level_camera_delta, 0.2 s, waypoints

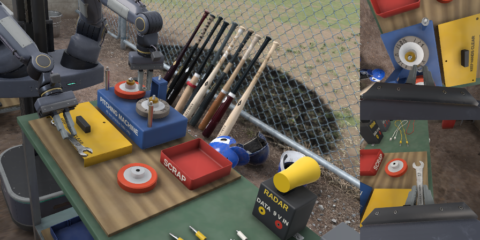R -260 608 913, 50 66 -56, -74 0 -67, 17. L -62 545 1152, 0 100 0, -95 0 -31, 16. Base. Camera 736, 6 50 87, 99 -11 0

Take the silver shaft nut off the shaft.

R500499499500499500483 L460510512500551500484 B500500500
